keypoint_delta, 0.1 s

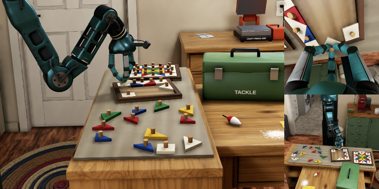R -82 433 1677, 0 100 0, -68 0 -74, 8, tips 0 -12 152, 11 6 152, -10 6 152. Base. Camera 1407, -1 29 96, 100 3 0

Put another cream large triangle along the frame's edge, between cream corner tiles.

R500504500495499494506499506t500504498i494495496m506496496 B500500500
